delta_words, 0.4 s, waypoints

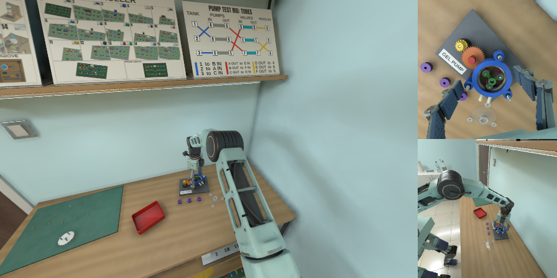R -78 680 629, 0 100 0, 35 0 94, 102. Base. Camera 1535, 0 52 85, 100 0 0

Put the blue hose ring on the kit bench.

R right 0 close 51 B500500500
